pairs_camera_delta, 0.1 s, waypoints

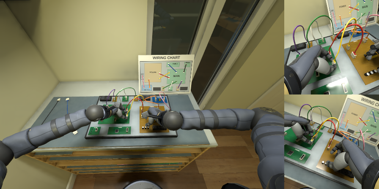R 26 147 599, -37 66 65, -2 -71 70, 16, tips 15 25 124, 15 69 125, 7 44 74, -10 41 66, -21 39 60. L -99 128 655, 49 63 60, 3 67 -74, 5, tips 16 -32 124, 16 -59 126, 6 -45 64, -10 -43 57, -22 -42 52. Base. Camera 626, 0 -70 -71

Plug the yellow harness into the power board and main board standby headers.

R: position x=+0 y=-1 z=+1 rotation rx=+0.3 ry=+0.3 rz=-0.3 grip=+1 thumb thumb_x=+0 thumb_y=+0 thumb_z=+0 index index_x=+0 index_y=+0 index_z=+0 middle middle_x=+0 middle_y=+0 middle_z=+0 ring ring_x=+0 ring_y=+0 ring_z=+0 little little_x=+0 little_y=+0 little_z=+0 | L: position x=-1 y=+1 z=+2 rotation rx=+2.4 ry=+2.3 rz=-1.4 grip=-5 thumb thumb_x=+0 thumb_y=-12 thumb_z=-3 index index_x=+2 index_y=+13 index_z=-4 middle middle_x=+0 middle_y=-1 middle_z=-1 ring ring_x=+0 ring_y=+0 ring_z=+0 little little_x=+1 little_y=+1 little_z=+1 | base forward=+0 left=+0 turn_left=+0.0
